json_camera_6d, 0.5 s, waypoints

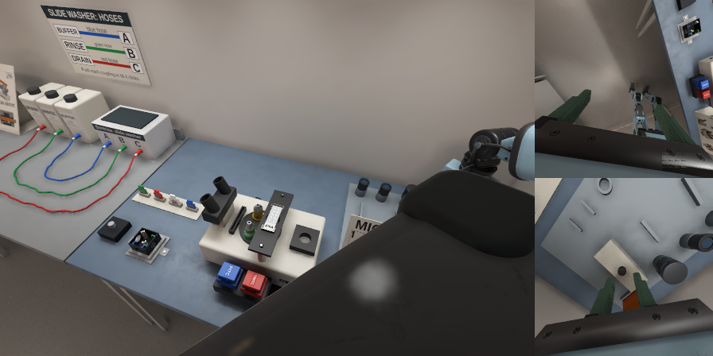R 513 73 697, 0 72 69, -62 -54 57, 33. L -445 168 182, 0 71 70, 85 -37 38, 110. Base. Head -32 44. Camera 654, 0 -72 -69
{"right": {"position": [0.513, 0.073, 0.697], "rotation": [-0.785, 0.424, -0.452, -0.620, -0.543, 0.567], "gripper": 0.033}, "left": {"position": [-0.445, 0.168, 0.182], "rotation": [-0.528, -0.593, 0.608, 0.849, -0.371, 0.376], "gripper": 0.110}, "base": [0.000, 0.000, 0.000], "head": [-0.559, 0.768]}

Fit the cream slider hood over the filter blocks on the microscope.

{"right": {"position": [0.514, 0.110, 0.727], "rotation": [-0.785, 0.427, -0.449, -0.620, -0.540, 0.569], "gripper": 0.033}, "left": {"position": [-0.446, 0.169, 0.183], "rotation": [-0.528, -0.591, 0.610, 0.849, -0.371, 0.376], "gripper": 0.110}, "base": [0.000, 0.000, 0.000], "head": [-0.561, 0.770]}
